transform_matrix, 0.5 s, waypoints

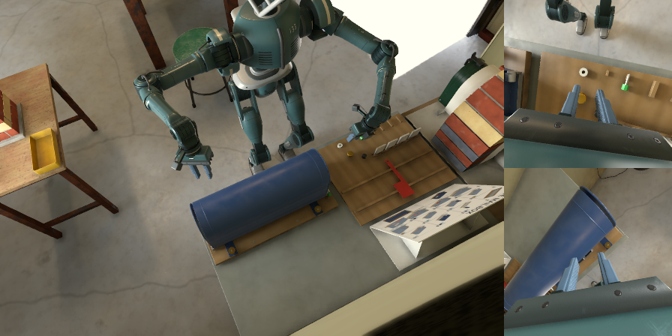R 473 -473 1067, 29 0 -96, -53 -83 -16, 36. L 475 182 845, -22 -20 -95, 0 98 -21, 29. Base. Camera 1036 -450 2023, -47 13 -87, 41 91 -9
right matrix: 0.799 -0.529 0.287 0.473 -0.551 -0.835 -0.003 -0.473 0.241 -0.155 -0.958 1.067; gripper: 0.036
left matrix: -0.975 0.002 -0.224 0.475 0.048 0.979 -0.200 0.182 0.219 -0.206 -0.954 0.845; gripper: 0.029
base: 0.000 0.000 0.000

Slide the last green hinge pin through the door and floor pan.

right matrix: 0.799 -0.529 0.287 0.473 -0.551 -0.834 -0.003 -0.473 0.241 -0.155 -0.958 1.067
left matrix: -0.975 -0.001 -0.223 0.464 0.000 1.000 -0.003 0.261 0.223 -0.002 -0.975 0.813
